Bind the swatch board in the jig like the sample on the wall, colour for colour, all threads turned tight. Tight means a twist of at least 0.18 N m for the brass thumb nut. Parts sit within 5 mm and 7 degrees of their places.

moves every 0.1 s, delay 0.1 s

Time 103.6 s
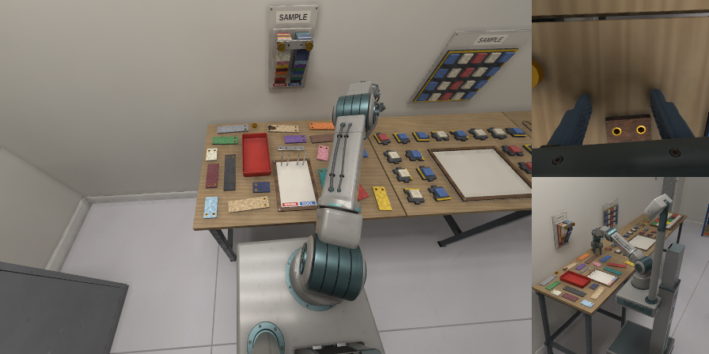C556 R607673430510600501512499401060e559583359 E495556

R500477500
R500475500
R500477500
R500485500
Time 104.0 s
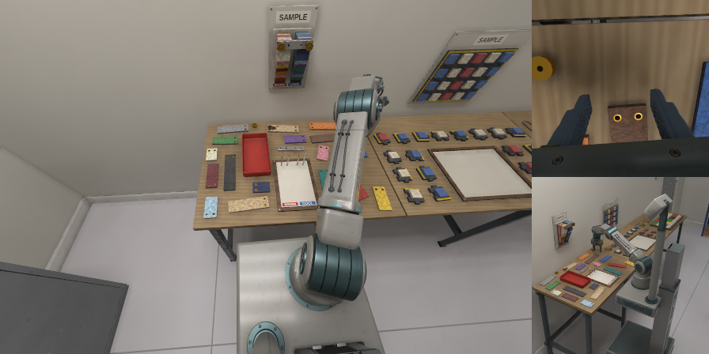C556 R607664430510600501512499401060e559578357 E495556

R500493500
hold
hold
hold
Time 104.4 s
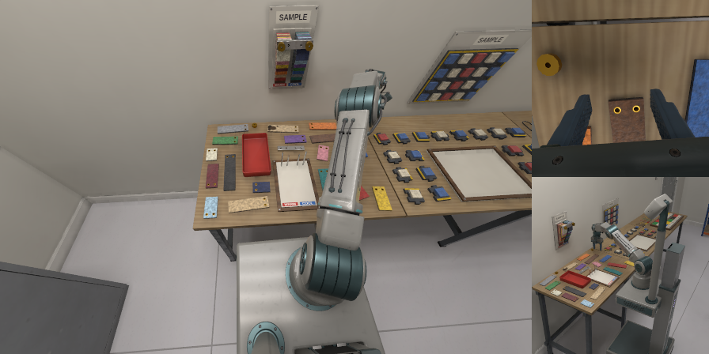C556 R607661430510600501512499401060e559577357 E495556

R493500499
R484500497
R471499494
R464499492
R468500493
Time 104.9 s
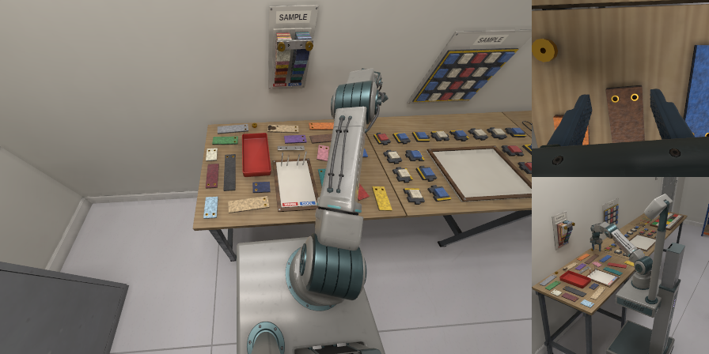C556 R601661429510600501512499401060e554573356 E495556

R478500495
R490501498
hold
R500500500
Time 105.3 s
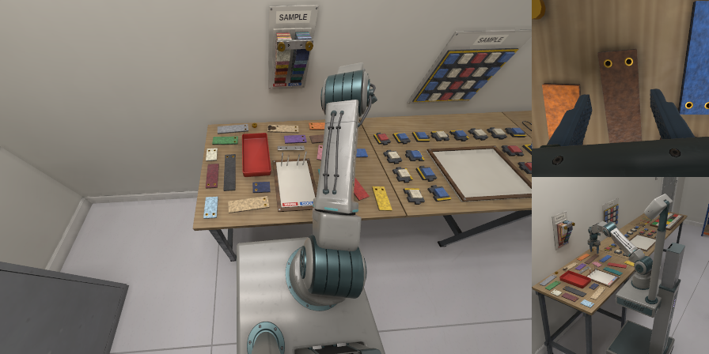C556 R591661427510599501512499401060e547567355 E495556

hold
hold
hold
R500509500
R500518500
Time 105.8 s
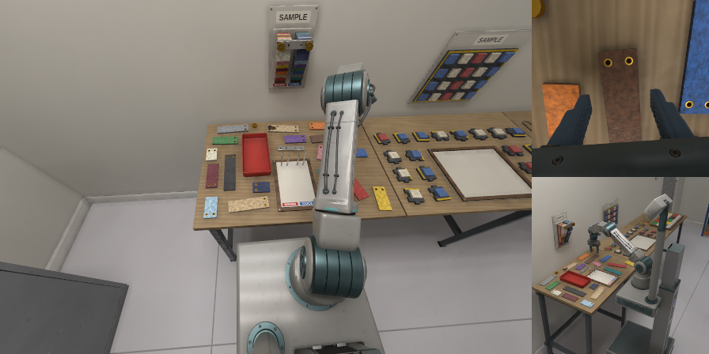C556 R591661427510600501512499401060e547567355 E495556

R500524500
R500522499
R500518499
R500513500
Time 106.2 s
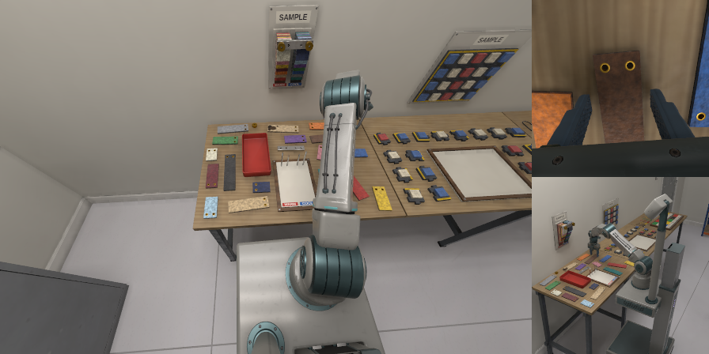C556 R591671426510600500512499401060e548572357 E495556

R500508500
R500503500
R500501500
hold
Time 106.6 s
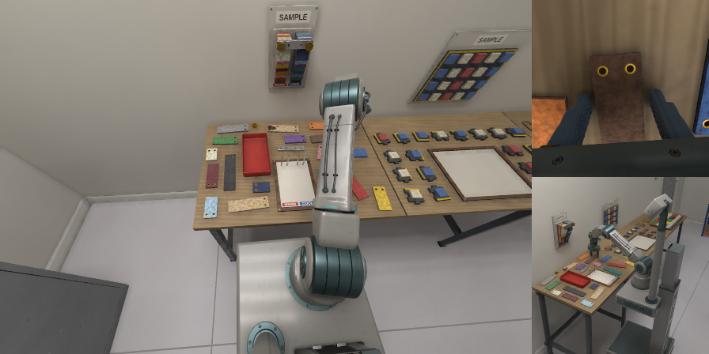C556 R591673426510600501512499401060e548573358 E495556

R500500500500500500460
R500500500500500500460
R500500500500500500460
R500500500500500500490
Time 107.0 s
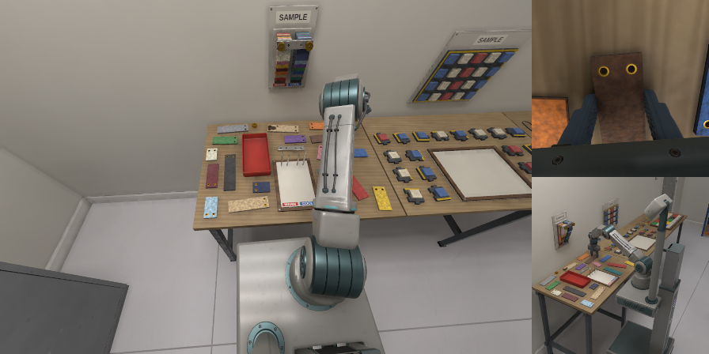C556 R591673427510600501512499401047e548573358 E495556

R500500500500500500490
R500500500500500500490
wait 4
R500492500
R499482499
R495467496500497500500
R490457492500493500500
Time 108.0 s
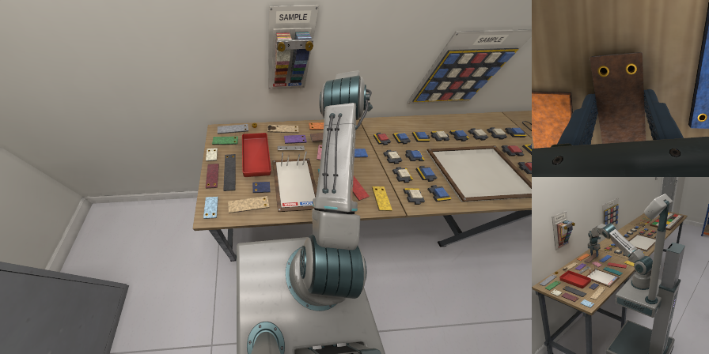C556 R590666426510600501513499401047e547569355 E495556

R479450484499486501500
R468451476499479503500
R459459469499474503500
R455471465500472503500
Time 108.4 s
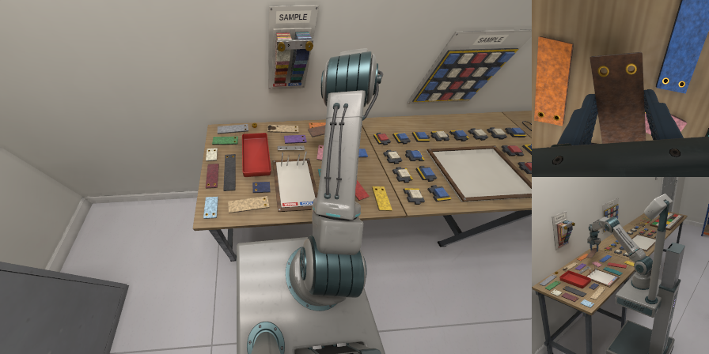C556 R578647417507600503540500408047e541549343 E495556

R453485464499472503500
R453494464499472503500
R452500464499471503500
R453500464499471503500
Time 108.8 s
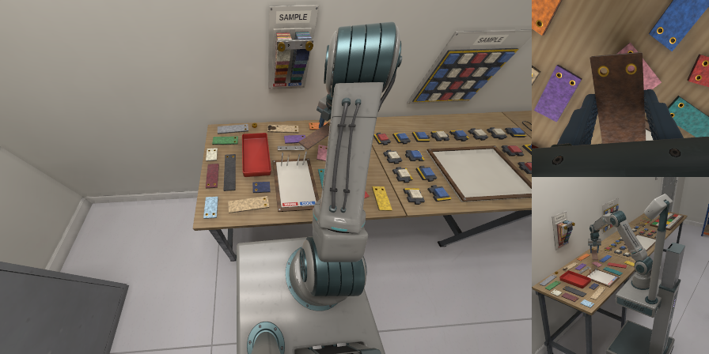C556 R561643404502600504570502428047e537538332 E495556

R453500464499472503500
R453499464500472503500
R453499464500472503500
R454500464500472503500
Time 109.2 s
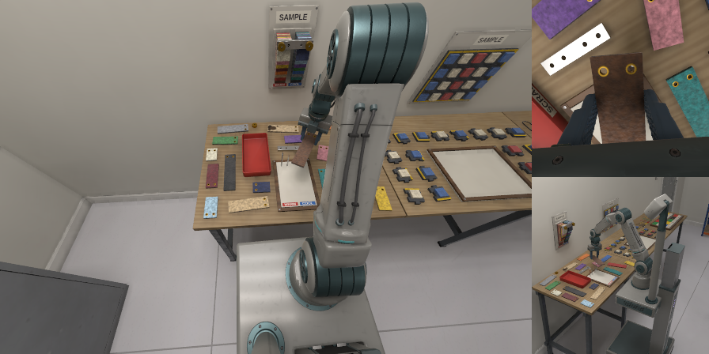C556 R541643389496600504593505463047e535529320 E495556

R457502467499473502500
R463504471500475502500
R473508479500482501500
R483510487500489501500
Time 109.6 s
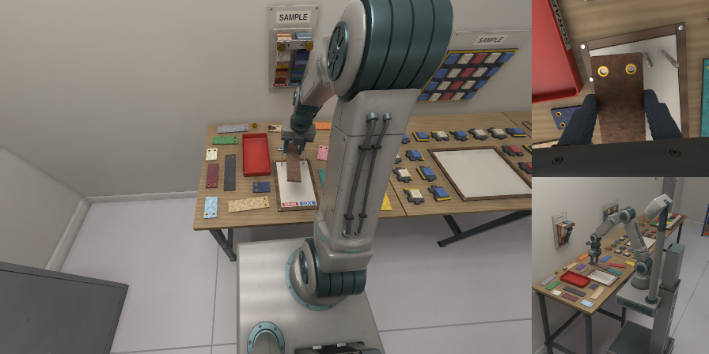C556 R525644376493600502600507500047e532524311 E495556

R492508494499495501500
hold
R500500500500500500500
hold
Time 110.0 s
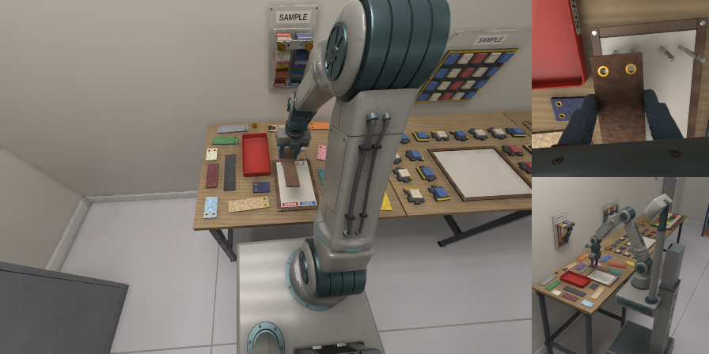C556 R521646373492600501599508506047e532524311 E495556

hold
R501502500
R501504500
R500505500
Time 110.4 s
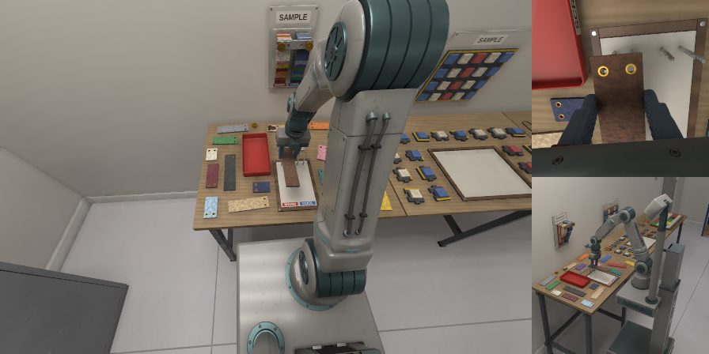C556 R522647373492600501599508507047e532525312 E495556

R500505500
R500505500
R500504500
R500502500
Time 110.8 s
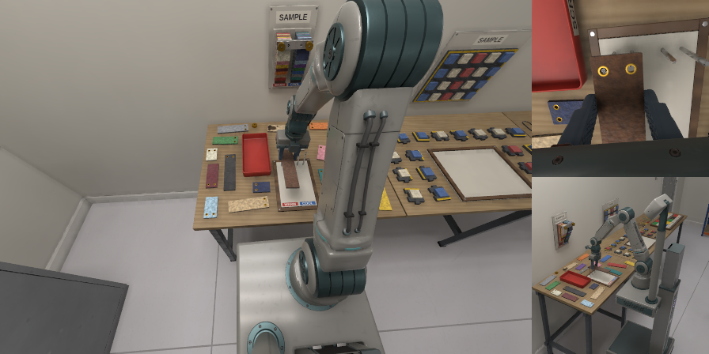C556 R521649373492600501599508506047e532525313 E495556

R500501500
hold
hold
R501503501
R501507502
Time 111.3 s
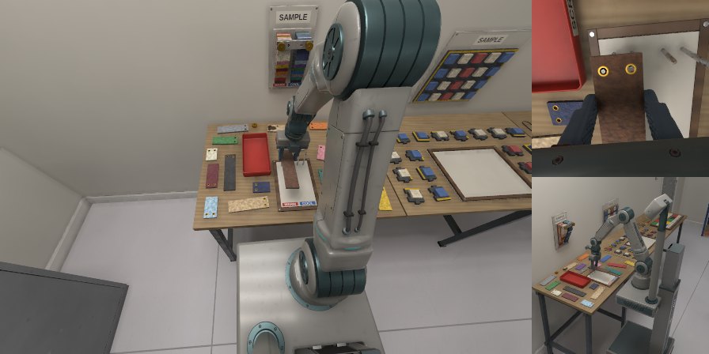C556 R521649373492600501599508507047e532526313 E495556

R501510502
R501513502
R501518501
R501524501
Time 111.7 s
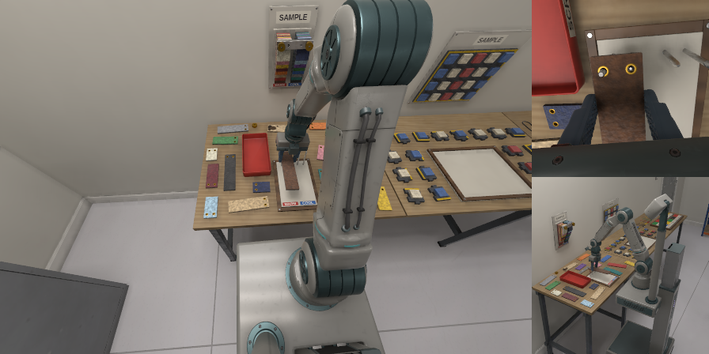C556 R522654374492600501599508507047e532528318 E495556

R501527501502500498500
R500529501504500497500
R500526500505500496500
R500521500505500495500
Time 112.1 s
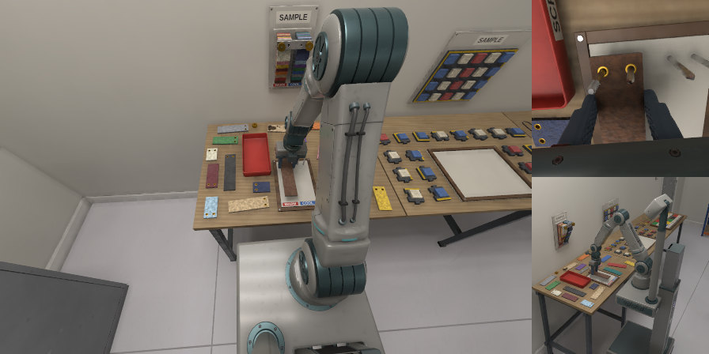C556 R522663374494600504600506507047e530531323 E495556

R500513500
R500507500502500498512
R501503500
hold
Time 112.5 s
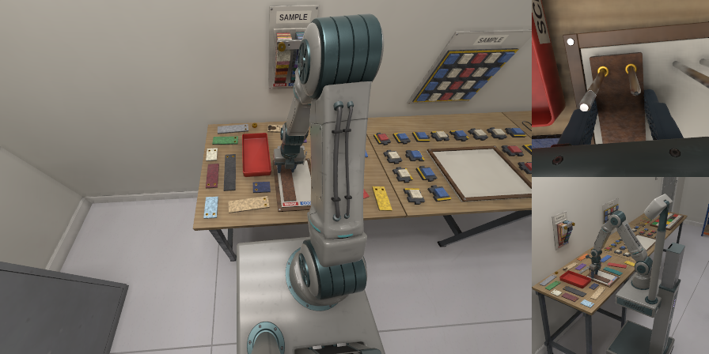C556 R522670373499600509600500507059e525534326 E495556

hold
R500500500
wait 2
R500494500
R499488500
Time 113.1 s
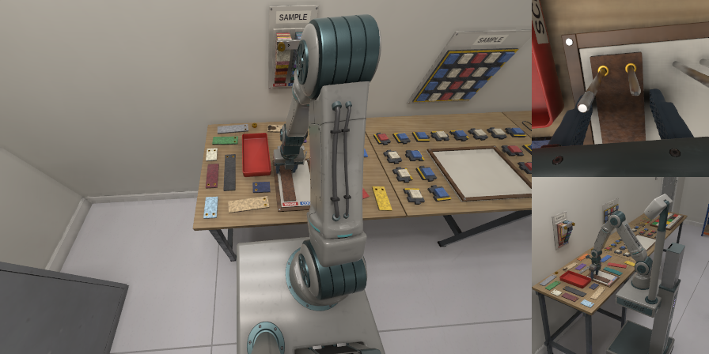C556 R522670373499600509600500507059e526534326 E495556

R497480498
R495476497
R488480494
R479489491
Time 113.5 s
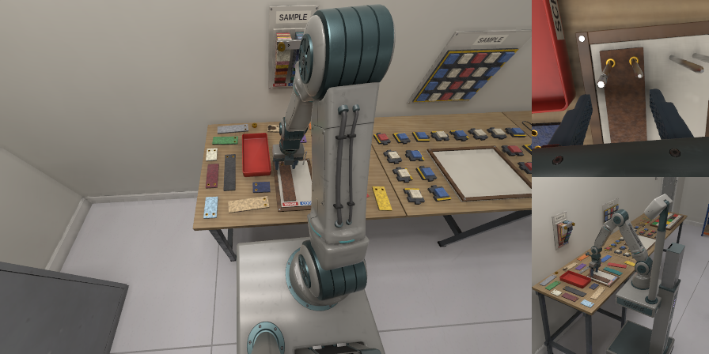C556 R520662373499600509600500507059e525530320 E495556

R469496489
R463499487
R459500489
R457501494
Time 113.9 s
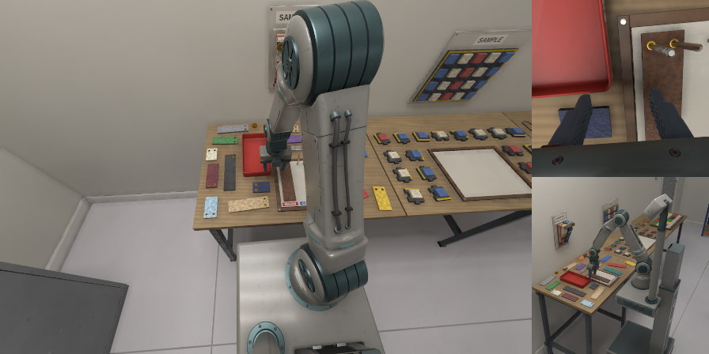C556 R507660368499600509600500507059e519528315 E495556

R456501500
R456500506500499500500
R456500513e473511503
R456500519
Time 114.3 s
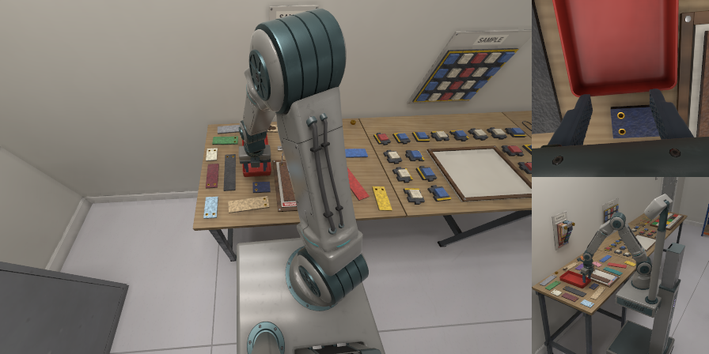C556 R488660369500600509600500508059e510530314 E495556

R455500525
R456500529
R461500528
R467500525
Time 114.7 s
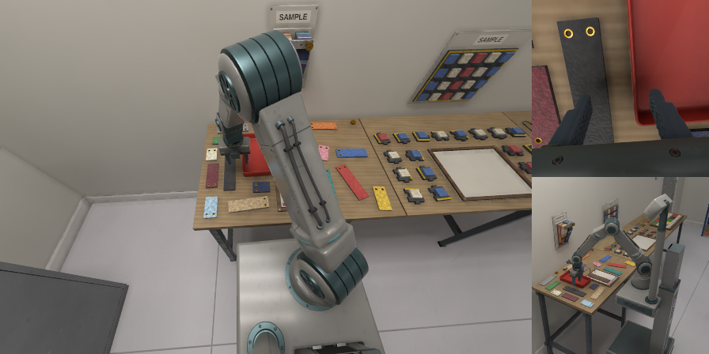C556 R468660381500600509600499508059e496539320 E495556

R477499518
R486500512
R494500506
hold
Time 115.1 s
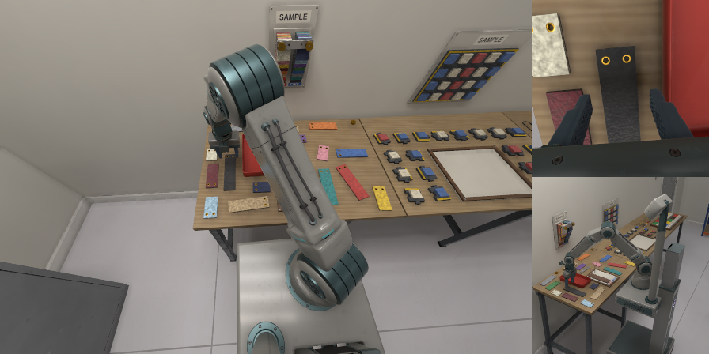C556 R461660386500600509600500508059e493543323 E495556

hold
hold
R500509500
R500518500500499500500
R500523500
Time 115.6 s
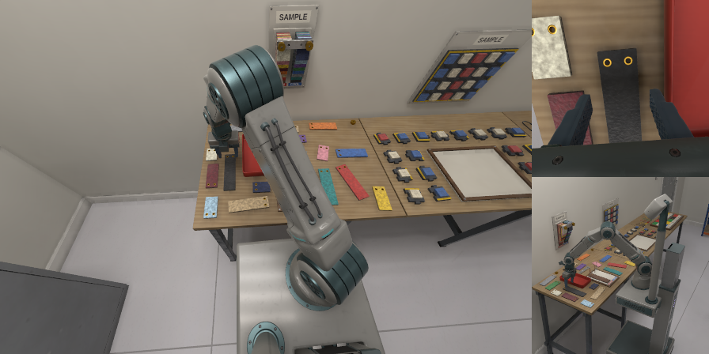C556 R461661387499600509600500508059e492543324 E495556

R500522500
R500518500
R500513500
R500507500
